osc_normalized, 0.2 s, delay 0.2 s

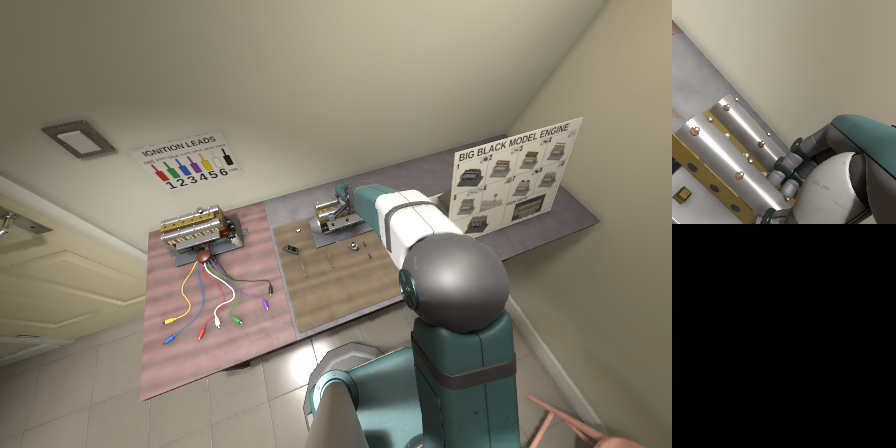R 145 654 1045, 11 0 -99, 0 100 0, 19, tips 15 29 125, 24 63 125, 7 63 125. Base. Head 71 60. Camera -38 236 1709, 17 47 -87, 94 -33 0

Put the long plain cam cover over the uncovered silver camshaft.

[0.000, 0.000, 0.000, 0.000, 0.000, 0.000, 0.44, 0.000, -0.008, 0.001, -0.001, 0.007, 0.001, 0.000, 0.006, 0.000, 0.000, 0.000, 0.000, 0.000, 0.000]
